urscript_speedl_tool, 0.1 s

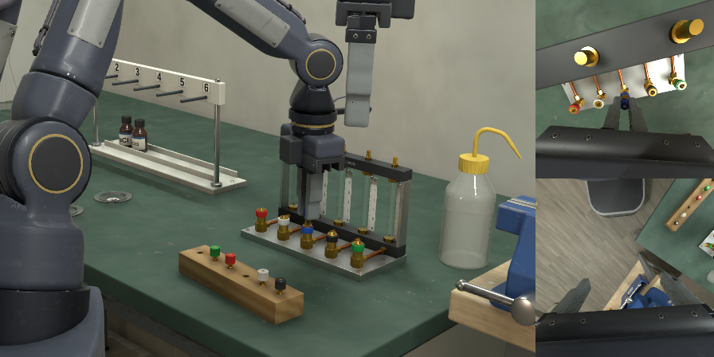R 89 158 777, 0 100 0, 11 0 99, 110. L 74 411 1189, 0 100 1, 46 1 -89, 12. Camera 484, 1 29 96, 100 -3 0

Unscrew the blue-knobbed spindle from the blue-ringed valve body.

speedl(in_tool([0.000, 0.000, 0.000, 0.00, 0.00, 0.00]), a=5) # right
rq_move(0) # right
speedl(in_tool([0.000, 0.000, 0.000, 0.00, 0.02, -2.05]), a=5) # left
rq_move(254) # left
